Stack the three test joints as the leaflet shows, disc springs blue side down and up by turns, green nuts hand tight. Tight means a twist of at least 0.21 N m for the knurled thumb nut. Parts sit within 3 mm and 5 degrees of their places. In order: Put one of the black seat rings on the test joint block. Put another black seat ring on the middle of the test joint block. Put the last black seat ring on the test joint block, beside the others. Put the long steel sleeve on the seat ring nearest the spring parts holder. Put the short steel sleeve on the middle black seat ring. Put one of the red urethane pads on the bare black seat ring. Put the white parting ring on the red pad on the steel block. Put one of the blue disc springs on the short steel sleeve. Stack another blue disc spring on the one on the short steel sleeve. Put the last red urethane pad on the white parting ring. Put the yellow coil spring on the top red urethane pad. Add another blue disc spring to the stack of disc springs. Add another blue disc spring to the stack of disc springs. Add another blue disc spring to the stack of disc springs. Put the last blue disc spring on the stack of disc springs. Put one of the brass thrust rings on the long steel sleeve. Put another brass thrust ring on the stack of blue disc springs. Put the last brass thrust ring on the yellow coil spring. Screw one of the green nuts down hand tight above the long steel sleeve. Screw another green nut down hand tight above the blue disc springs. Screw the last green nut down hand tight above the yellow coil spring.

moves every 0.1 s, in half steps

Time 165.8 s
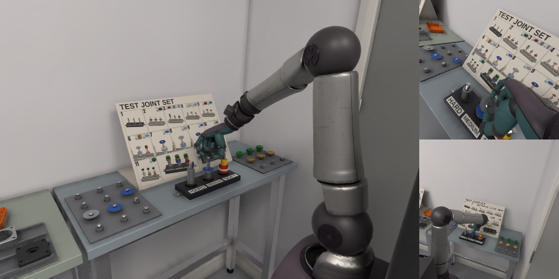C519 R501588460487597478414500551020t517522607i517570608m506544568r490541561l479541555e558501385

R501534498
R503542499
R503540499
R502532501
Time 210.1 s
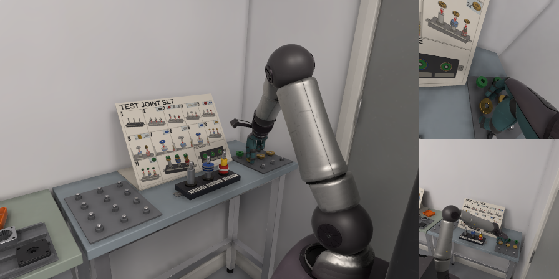C519 R545605505500600500501500600047t515516624i524578625m506578626r490540566l478539559e543509401

hold
Rt500506500i500494500m500493499
Rt500502500i500499500m500498499
Rt500506500i500497500m500497499r500500499l500500499
Ri500495500m500495500r500500501l501500500
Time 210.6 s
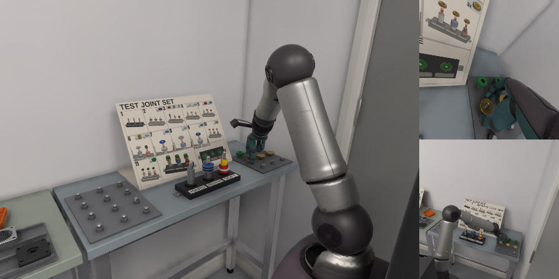C519 R545605505500600500501500600039t515521624i524575625m506574625r490540565l478539559e543509401

Ri500495500m500496500
Rt500503500i500495500m500496500r500500501l500500501
Rt500504500i500496500m500496500
Ri500499500
Ri500498500m500500499r500500499l500500499
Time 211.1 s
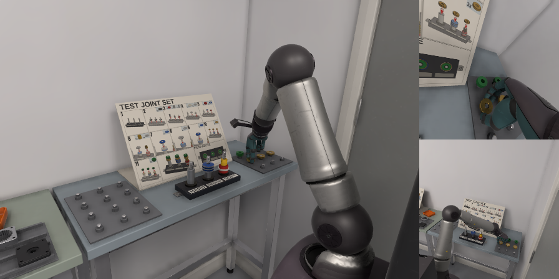C519 R545605505500600500501500600031t515524625i524570626m506568625r490540566l478539560e544509401

Rt501507498i499496499m500499499r500500497l501501498
R501498498t501509498i499495499m500498499l501500497
R501490498t501506499i499496499r500500497l501501497
R501478498t501507499i500494499m500496500r500500497
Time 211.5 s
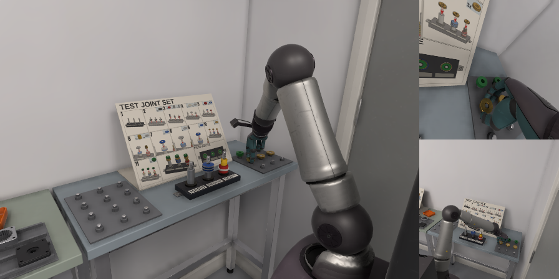C519 R545604505500600500501500600030t515525624i523569626m506569625r490540563l479540557e544508401

R501458498r500500497l500500498
R499438497r500500497l500500498
R492412490500496500500
R481394481500492500500t501508498r500501497l500501498
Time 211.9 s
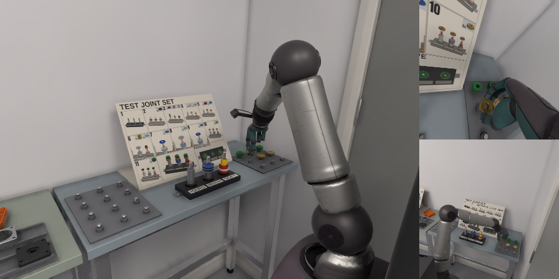C519 R544593504500600500500500600029t515524624i524569626m506568625r490540560l479540554e545507397

R464392460500486500500t501510498m500497499l500501498
R446400442500482500500t501511498i499494499r500501498l500501498
R428426423498476499500t501512497i499493498m500496498r500501498l500501498
R414450412498474499500
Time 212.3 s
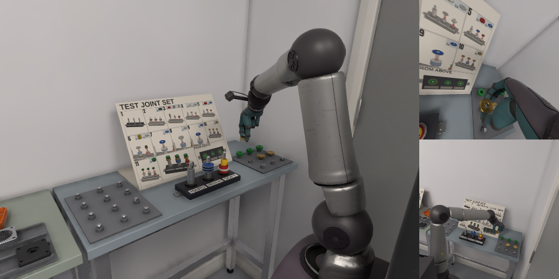C519 R536578497500600501490499600029t515525624i524569626m506568625r490541557l478541552e550502384

R406474405498470499500r499501499
R403488403500468500500t501511498r499501499
R404496401499468502500
R404498401499468502500t501507499i499495499m500498500r500501499
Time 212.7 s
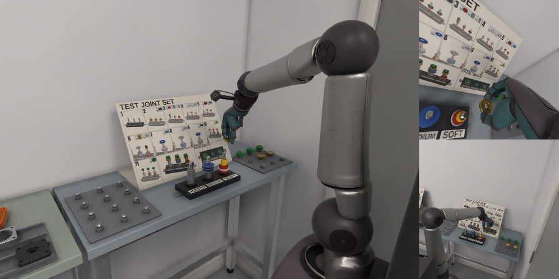C519 R518575478500600500471500596029t515525624i524569625m506568625r490542556l478542551e560499375

R404498401499470502500r500501500
R404500401500472500500
R404502401500474500500t502508498m500497499
R404504401500478500500
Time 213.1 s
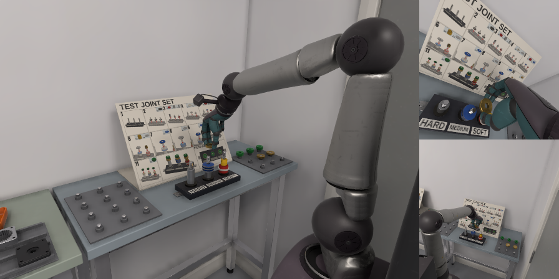C519 R501576462500600501455499589029t515524624i524569625m506568625r490543556l478542551e567498371

R413508409499484502500t502510498i499494499m500496499
R424514421t501509498i499495499m500497499
R447520445
R469526466t501508499
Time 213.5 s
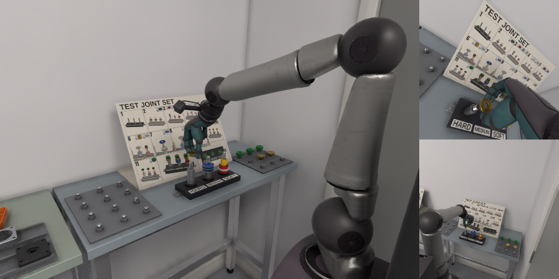C519 R488578449500600500451499587029t516525624i524569626m506568625r490543556l478542551e568498371

R486520484
hold
hold
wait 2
R503502502
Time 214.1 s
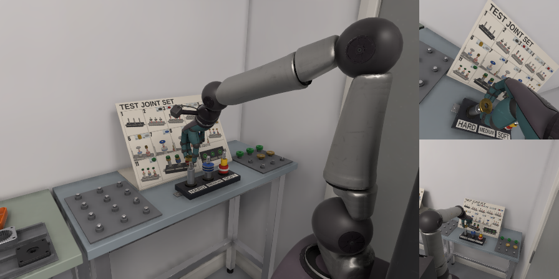C519 R487580448500600500451500587029t516524625i524569626m506568625r490543556l478542551e566498371

R503506502
R503510502
R503510502
R503512502
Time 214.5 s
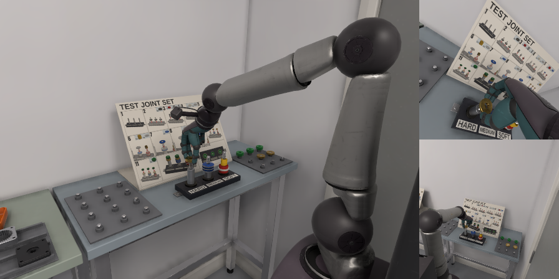C519 R487582448500600500451500587029t516524625i524569626m506568625r490543556l478542551e566498371

R503512499
R503512499
R503510499
R502510501
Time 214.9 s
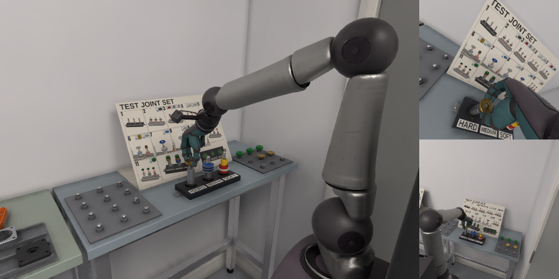C519 R487584448500600500451500587029t516524625i524569626m506568625r490543556l478542551e565498371

R502512501
R502512501t500508498m500498499
R503512499
R503512499
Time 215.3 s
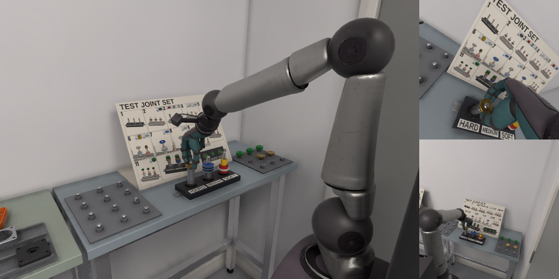C519 R487586449500600500451500587029t515524624i524569626m506568625r490543556l478542551e563498371

R503512499
R502512501
R502510501
hold
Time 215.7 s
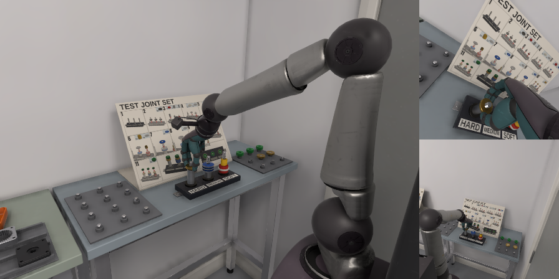C519 R487588449499600500451500587029t515524624i524569625m506568625r490543556l478542551e562499371

R503504499
hold
hold
Rt500506499i500496499
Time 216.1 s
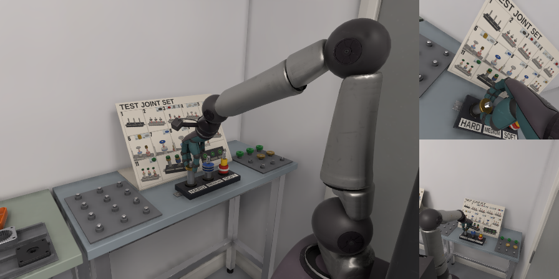C519 R487589449500600500451500587029t515524624i524569625m506568625r490543556l478542551e562499371

Rt500502500i500499500m500499500
Rt500499500i500501500m500501500
Rt500497500i500503500m500503500
Rt500495500i500505500m500505500
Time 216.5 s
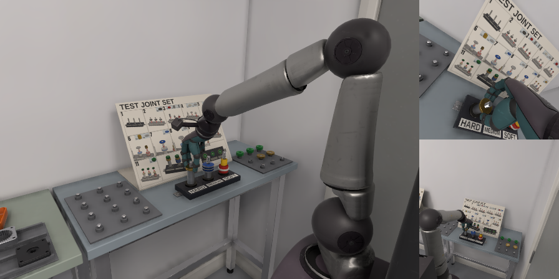C519 R488589449500600500451500587034t515522624i524571626m506570625r490543556l478542551e562499371

Rt500492500i500508500m500508500r500499502l501498502
Rt500494500m500507500r500498506l501497503
Rt500497500i500503500r500499504l500498505
Rr500499503
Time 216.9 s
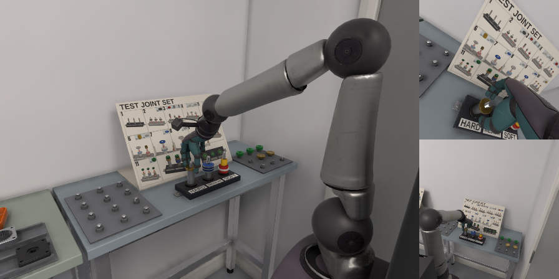C519 R488589449500600500451500587047t515516624i524578626m506577625r490541561l478539555e562499371

Rr500500502l500500502
Rl501500502
Rr500500502
R500496500r500500502l501500502
R500482500r500500502l500500502
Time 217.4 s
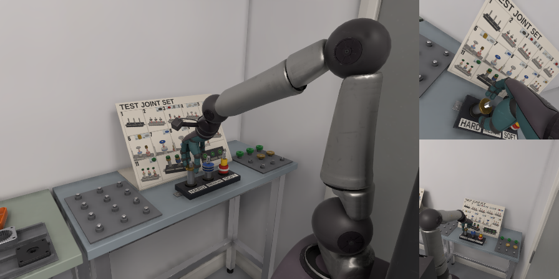C519 R487589449500600500451500587047t515516624i524578626m506578625r490541564l479539558e562499371

R503464502r500500502
R512442510
R527428522r500499501
R553436548500504500500
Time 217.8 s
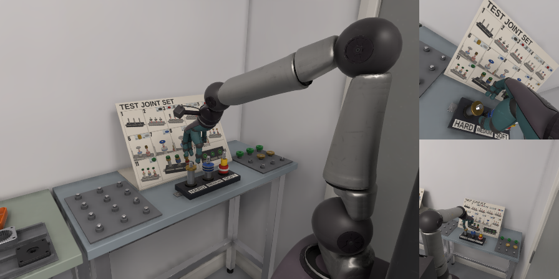C519 R490579451499600500451499587047t515516624i524578626m506578625r490540566l478539559e566498371

R577454573500508500500
R596474591498514499500
R603486596500516500500
R604494597500520500500
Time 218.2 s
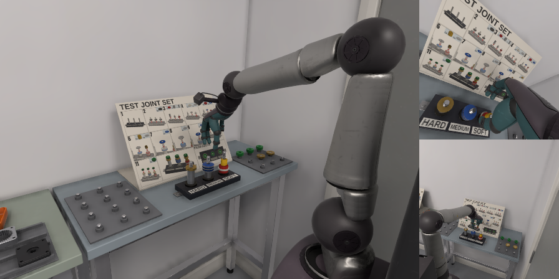C519 R505575465499600500458500591047t515516624i524578626m506578625r490540566l478539559e568498371

R604498597501522498500e458504514
R603500599501524498500
R603498599500526500500
R603498599500526500500
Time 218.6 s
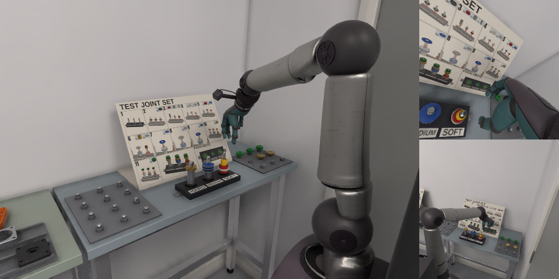C519 R520575480500600500469500595047t515516624i524578626m506578625r490540566l478539559e560499374

R603500599500526500500
R603500599503526499500
R603502599503526499500
R603512596502524501500
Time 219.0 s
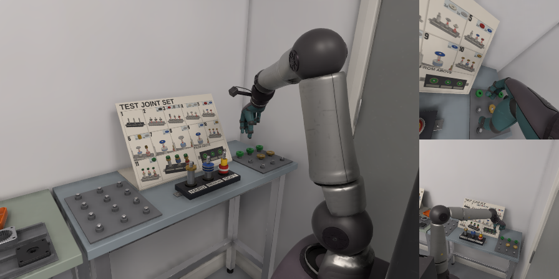C519 R540575499500600500486500599047t515516624i524578626m506578625r490540566l478539559e551502385

R599528591500520500500
R590554583500518500500
R577578570501516498500
R553596548
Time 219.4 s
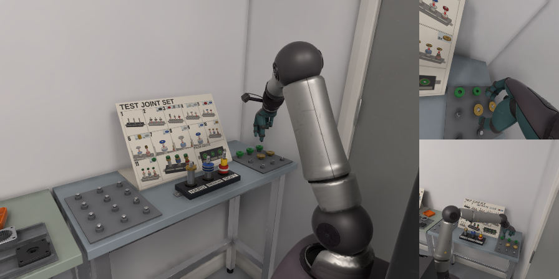C519 R554585513500600499496501600047t515516624i524578626m506578625r490540566l478539559e547507400

R532598528502506501500
R517582511502502501500
R508560503
R503534499
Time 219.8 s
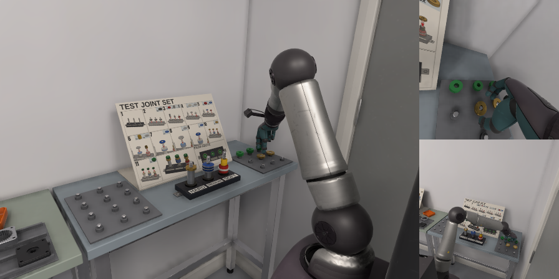C519 R557598515500600500498500600047t515516624i524578626m506578625r490540566l478539559e547511408

hold
hold
hold
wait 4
R499510497
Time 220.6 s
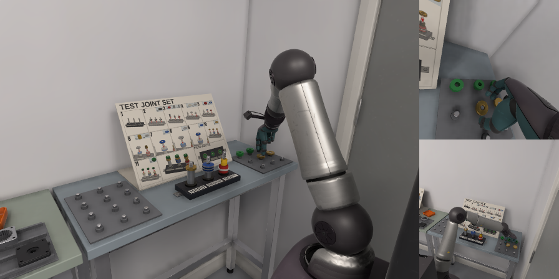C519 R557599516500600500498500600047t515516624i524578626m506578625r490540566l478539559e547511409

R499520497
R499530497
R499528497
R501520498
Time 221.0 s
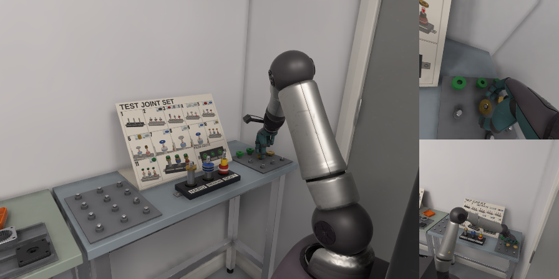C519 R557603515500600500498500600047t515516624i524578626m506578625r490540566l478539559e547512410

hold
hold
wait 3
R499498497
hold
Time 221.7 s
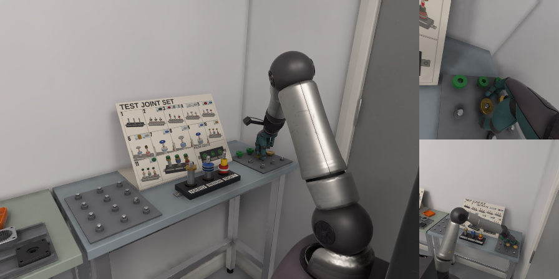C519 R557605515500600500498500600047t515516624i524578626m506578625r490540566l478539559e548512411

hold
hold
Rt500506500i500493500m500495501
Rt500502500i500498500m500500501
Rt500507499i499497499m500497499r500500499l501500499
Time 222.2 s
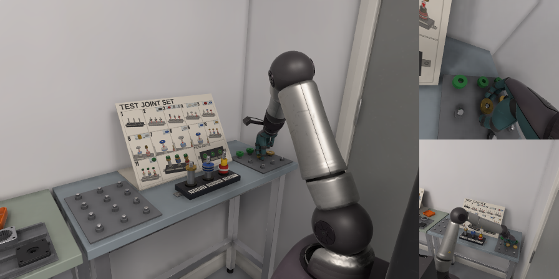C519 R557605515500600500498500600041t515519625i524574626m506576626r490540566l478539559e548512411

Rt500505500i500494500m500494500r500500501l501500500
Rt500504500i500495500m500495500r500500501
Rt500503500i500496500m500496500l500500501
Rt500504500i500499500m500496500
Rt500503499i500497499m500498499r500500499
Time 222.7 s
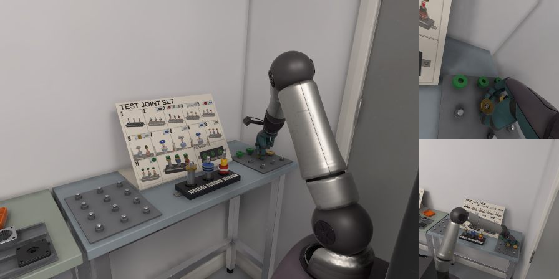C519 R557605515500600500498500600031t515524624i524570626m506570626r490540566l479539560e548512411

Rt501507499i499495499m500496499r500500497l500500498
Rl501500497
R501496498t500508498r500500497
R501488498t500508498i500495499m500496499r500500497l501501497
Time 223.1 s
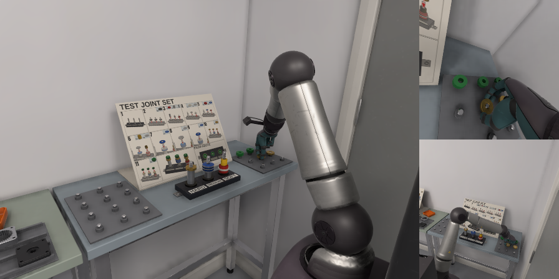C519 R557605515500600500498500600030t515524624i523568625m506569625r490540563l479539557e548512411

R501478498r500500497e491498492
R499460497r500500497l500500498
R498440496t501509499r500500497l500500498
R492414490500498500500l500500498
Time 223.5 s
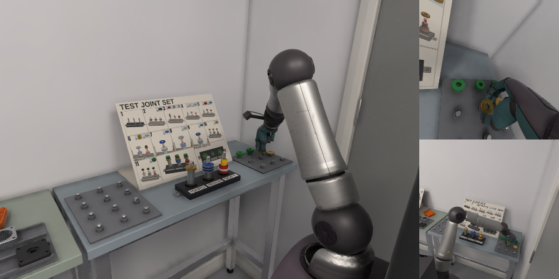C519 R557598515500600500498500600029t515524624i524568625m506569625r490540559l479540554e546511408

R483396482500494500500t501509498r500501497l500501498
R466392464500488500500t501510498i499494499m500495499l500501498
R447400445500482500500t501511497m500495498
R429424425500476500500r499501499l500501499
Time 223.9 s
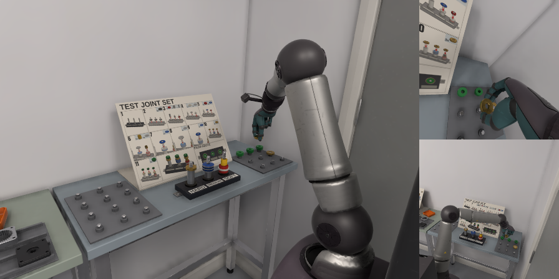C519 R552582510500600500492500600029t515525624i524568625m507569625r490541557l479541552e548506398

R418448413500474500500
R410472407500472500500r500502499l500501499
R406488405500470500500
R406496402498470499500
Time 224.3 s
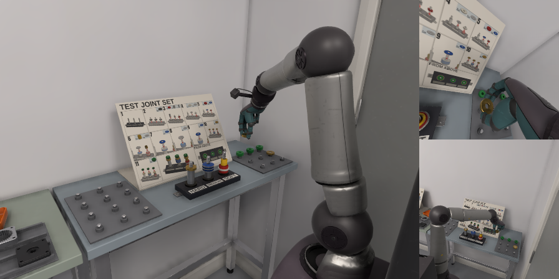C519 R537575495500600501476499597029t515525624i524568625m507569625r490542556l478542551e554501384

R406498402497470501500
R404498401497470501500
R406498402499472502500
R406500402500476500500
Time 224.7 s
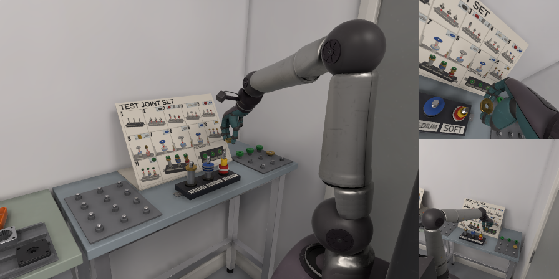C519 R518575477500600500458500591029t515525624i524568625m507569625r490543556l478542551e562499375

R407504403500480500500
R414510412500486500500
R427516425
R449522446
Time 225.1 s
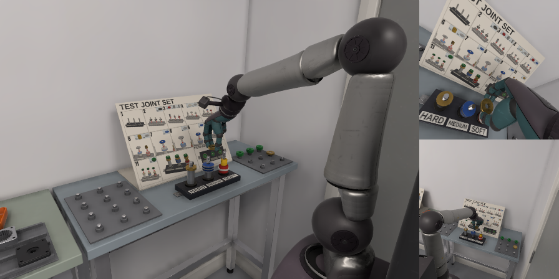C519 R504577463500600500451500587029t515525624i524568626m507569625r490543556l478542551e568498371

R469524466499498502500
R486518484
hold
R501502498
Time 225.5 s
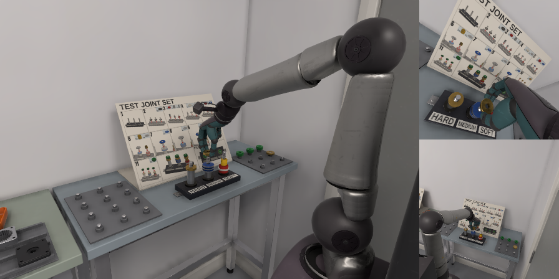C519 R501580460500600500450500587029t515525624i524568626m507569625r490543556l478542551e568498371

hold
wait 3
R503498502
hold
hold
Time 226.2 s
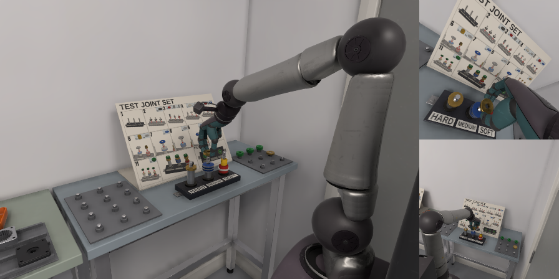C519 R501580460500600500450500587029t515525624i524568626m507569625r490543556l478542551e568498371

hold
R501500498
R501504498
R501508498
R501510498
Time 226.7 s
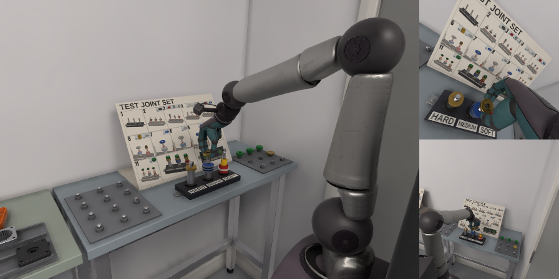C519 R501581460500600500450500587029t515525624i524568626m507569625r490543556l478542551e568498371

R501510498
R501510498
R500512500
R502512501
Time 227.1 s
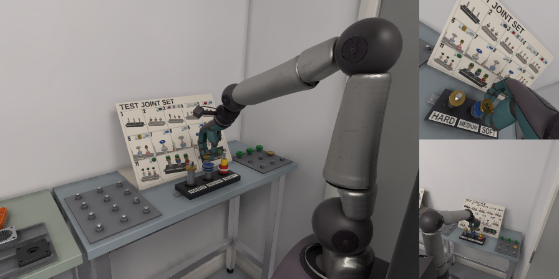C519 R501583460500600500450500587029t515525624i524568626m507569625r490543556l478542551e567498372

R502512501
R503512499
R503512499
R503512499
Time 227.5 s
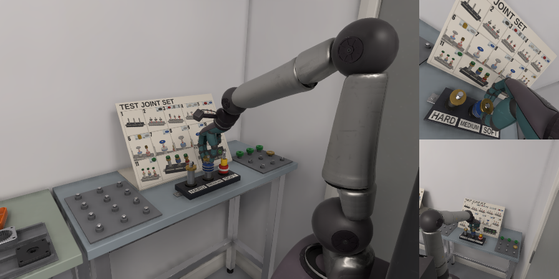C519 R501586460500600500450500587029t515525624i524568626m507569625r490543556l478542551e566498372

R501510498
R501510498
R501512498
R502512501t502510498i499493498r499501500
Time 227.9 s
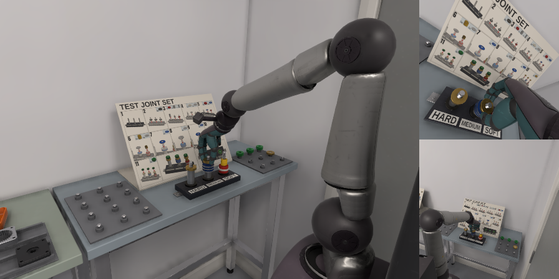C519 R501587459500600500450500587029t515525624i524568626m507569625r490543556l478542551e565498372

R502512501
hold
hold
hold
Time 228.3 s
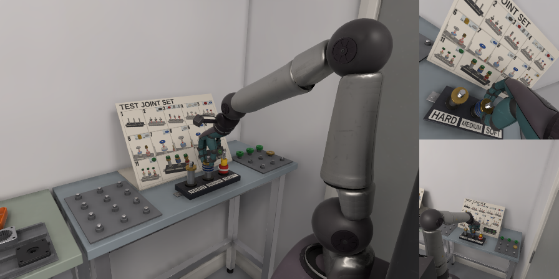C519 R501589460500600500450500587029t516524624i524567625m507569625r490543556l478542551e564499373

hold
Rt500506499i499497499m500498499
Rt499500500i500499500m500499500
Rt500498500i500502500m500502500
Rt500496500i500504500m500504500
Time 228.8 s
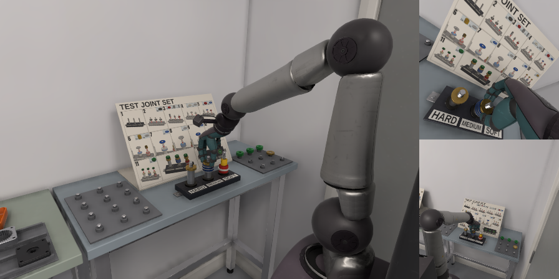C519 R501589460500600500450500587033t515522624i524569625m507570625r490543556l478542551e564499373

Rt500492500i500510500m500509500r500499502l500499501
Rt500494500r500498506l501497503
Ri500505500r500499504l501498505
Rt500499500m500501500r501497504
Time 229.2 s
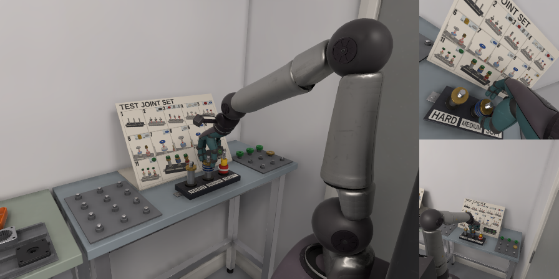C519 R501589460500600500450500587047t515516624i524578625m507578625r490542561l479539555e564499373

Rr500498504l500500502
Rr500499505l500500503
R503490499
R503476499
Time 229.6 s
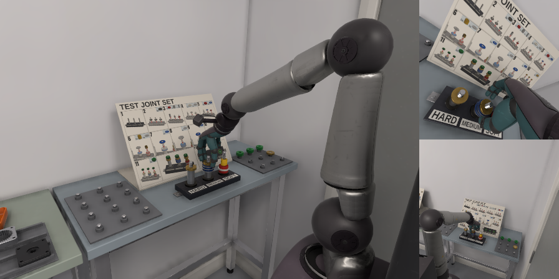C519 R501588460500600500450500587048t515516624i524578625m507578625r490540566l478539558e564499373

R507452504l501500502
R516432512
R535428534500502500500
R564442560500508500500
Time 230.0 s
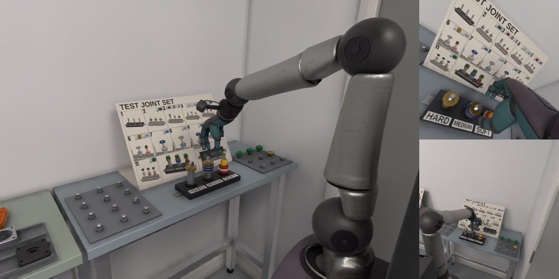C519 R504578463500600500451500587047t515516624i524578625m507578625r490540566l479539559e568498371

R585464582500512500500
R599482594500518500500
R602492597500520500500
R602496597500524500500e445506534
